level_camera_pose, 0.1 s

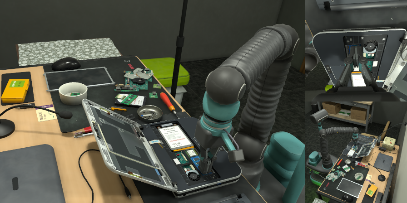R 173 536 569, -1 100 2, -93 0 -37, 0. Camera 575, 4 53 85, 100 -8 0
R543634392499600502407500463000

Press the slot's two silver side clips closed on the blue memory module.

hold
